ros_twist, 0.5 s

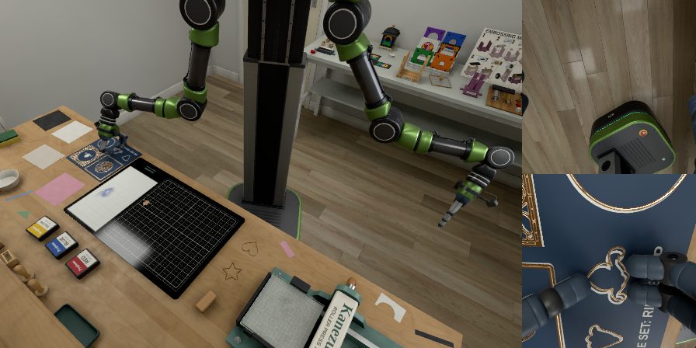R 151 -669 3, 0 0 -100, -95 32 0, 25, tips 0 -22 128, 12 20 131, -12 20 131. L 311 716 87, 1 1 -100, 76 -64 0, 126, tips 0 75 145, 12 -74 147, -12 -74 147. Base. Camera 1044 95 898, -70 -8 -71, -15 99 4

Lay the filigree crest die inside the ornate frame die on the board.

right_twist: {linear: {x: 0.009, y: 0.006, z: 0.036}, angular: {x: -0.03, y: 0.00, z: 0.00}}
right_gripper: {position: 0.028}
right_thumb: {thumb_x: 0.000, thumb_y: 0.000, thumb_z: 0.001}
right_index: {index_x: 0.000, index_y: 0.002, index_z: 0.000}
right_middle: {middle_x: 0.000, middle_y: 0.002, middle_z: 0.000}
left_twist: {linear: {x: 0.000, y: 0.000, z: 0.000}, angular: {x: 0.00, y: 0.00, z: 0.00}}
left_gripper: {position: 0.126}
left_thumb: {thumb_x: 0.000, thumb_y: 0.000, thumb_z: 0.000}
left_index: {index_x: 0.000, index_y: 0.000, index_z: 0.000}
left_middle: {middle_x: 0.000, middle_y: 0.000, middle_z: 0.000}
cmd_vel: {linear: {x: 0.000, y: 0.000}, angular: {z: 0.000}}
